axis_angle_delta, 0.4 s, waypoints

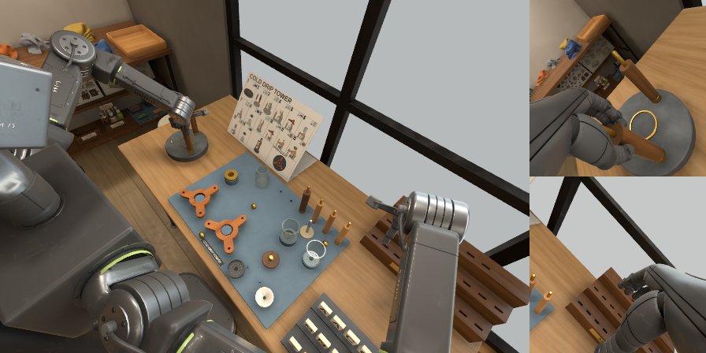R 519 -442 335, 0 0 -100, 100 0 0, 81, tips 13 -10 103, 18 89 104, 3 90 105, -11 90 102, -24 88 86. L 501 340 150, -1 1 -100, -30 -96 -1, 21, tips 13 -25 104, 20 -58 105, 5 -59 105, -8 -34 55, -18 -33 49. Base. Camera 126 -377 820, 48 39 -78, 65 -76 3

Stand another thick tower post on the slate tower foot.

right position: 0.0 0.1 0.1; rotation: -0.55 -0.83 -0.08 0.1
left position: -0.1 0.2 0.0; rotation: -0.02 0.01 -1.00 49.9; gripper: 0.6; thumb: 0.0 -1.1 -0.3; index: -0.1 0.7 -0.1; middle: 0.0 0.5 -0.1; ring: 0.0 0.0 -0.3; little: 0.1 0.0 -0.3
base: 0.1 0.1 0.0
